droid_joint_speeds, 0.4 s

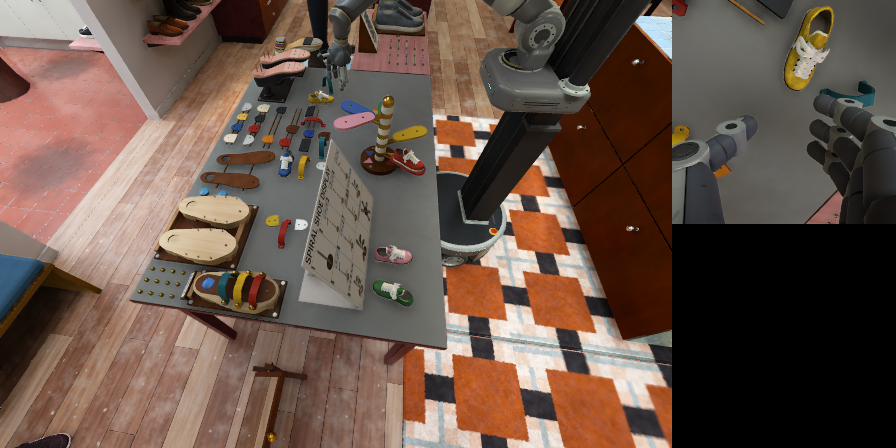R joints 7 56 -13 76 -9 50 36, 719 -211 128, 6 -16 -99, 41 -90 17, 58, tips 0 -42 176, 30 40 178, 0 40 178, -30 40 178. Torso joints 826. Base. Camera 616 1067 858, 6 -54 -84, -100 -8 -1

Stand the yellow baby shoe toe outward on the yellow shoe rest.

[0.01, 0.66, -0.17, -1.10, -0.04, 0.63, 0.33, 0.61, 0.000, 0.000, 0.000, 0.000, 0.000, 0.000, 0.000, 0.000, 0.000, 0.000, 0.000, 0.000, 0.000, 0.000, 0.000, 0.000]
